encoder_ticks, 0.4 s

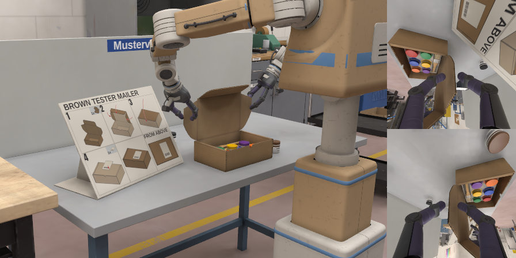R joints 76 38 -99 78 -37 12 -29, 498 -174 171, 22 57 -79, -93 36 0, 24, tips 0 -20 146, 0 20 146. L joints 76 35 -98 74 -38 13 -30, 502 159 172, 20 -58 -79, 95 33 0, 23, tips 0 20 146, 0 -20 146. Torso joints 640. Base. Camera -700 1246 548, 71 -66 -25, -68 -73 2
2912,2485,922,2931,1625,2183,1722,24,0,-20,146,0,20,146,2913,2448,928,2893,1610,2197,1702,23,0,20,146,0,-20,146,640,0,0,2048

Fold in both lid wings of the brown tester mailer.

2912,2487,922,2934,1626,2181,1723,14,0,-15,146,0,16,146,2912,2449,929,2895,1611,2196,1702,14,0,15,146,0,-16,146,640,0,0,2048
